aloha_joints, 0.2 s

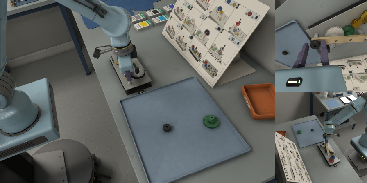R joints 13 24 1 109 -15 54 -14, 514 -100 85, 1 0 -100, 21 98 0, 34. Torso joints 405. Base. Camera 396 -674 589, 16 67 -73, 92 -36 -12
[0.229, 0.421, 0.015, 1.906, -0.255, 0.938, -0.250, 0.48, 0.405, 0.000, 0.000, 0.000]

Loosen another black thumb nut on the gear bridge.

[0.132, 0.442, -0.112, 1.872, -0.197, 0.968, 0.166, 0.48, 0.405, 0.000, 0.000, 0.000]
